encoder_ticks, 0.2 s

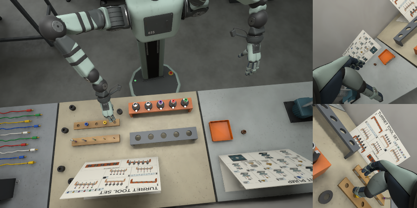R joints 143 47 -1 123 13 24 -37, 457 -338 137, 0 0 -100, 100 -8 0, 44, tips 12 11 105, 20 67 106, 5 68 106, -8 34 55. L joints 155 -14 -59 124 -56 -11 -15, 429 344 355, 0 0 -100, -100 0 0, 81, tips 13 10 103, 18 -89 104, 3 -89 105, -11 -90 102. Torso joints 760. Base. Camera 785 -162 1087, -33 7 -94, 23 97 0
3674,2577,2039,3453,2201,2319,1629,44,12,11,105,20,67,106,5,68,106,-8,34,55,3817,1885,1377,3457,1411,1925,1876,81,13,10,103,18,-89,104,3,-89,105,-11,-90,102,760,0,0,2048

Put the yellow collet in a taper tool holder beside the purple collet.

3630,2643,1989,3365,2134,2295,1551,44,12,11,105,20,68,106,5,68,106,-8,34,56,3817,1885,1378,3456,1411,1925,1877,81,13,10,103,18,-89,104,3,-89,105,-11,-90,102,760,0,0,2048
